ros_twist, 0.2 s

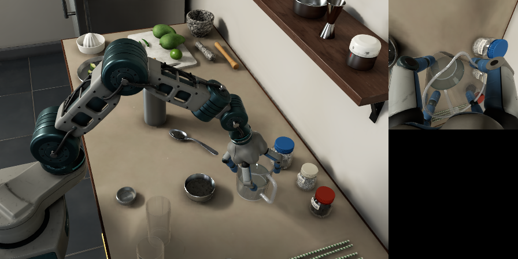R 718 -2 99, 40 0 -92, 75 -57 33, 105, tips 0 -66 157, 60 0 157, 0 58 157, -59 0 157. Camera 245 -699 990, 27 69 -67, 94 -33 4

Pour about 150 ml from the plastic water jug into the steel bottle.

twist: {linear: {x: -0.001, y: 0.000, z: 0.026}, angular: {x: 0.00, y: 0.00, z: 0.00}}
gripper: {position: 0.090}
thumb: {thumb_x: 0.000, thumb_y: 0.000, thumb_z: 0.000}
index: {index_x: 0.000, index_y: 0.000, index_z: 0.000}
middle: {middle_x: 0.000, middle_y: 0.000, middle_z: 0.000}
ring: {ring_x: 0.000, ring_y: 0.000, ring_z: 0.000}
